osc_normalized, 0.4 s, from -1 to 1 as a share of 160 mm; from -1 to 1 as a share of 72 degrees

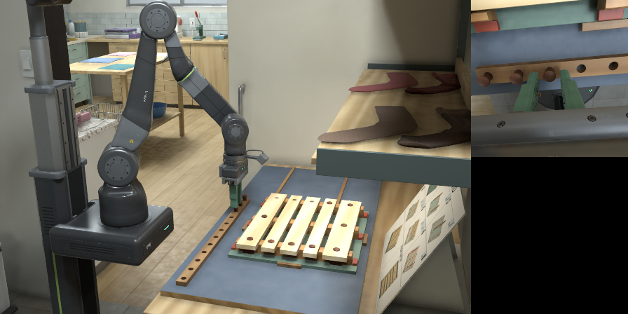R 398 66 58, 0 0 -100, -1 -100 0, 27. Base. Camera 858 -1387 685, -29 91 -30, 96 30 -2

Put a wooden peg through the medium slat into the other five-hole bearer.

[0.003, -0.002, -0.061, 0.000, 0.000, 0.000, 0.51, 0.000, 0.000, 0.000]
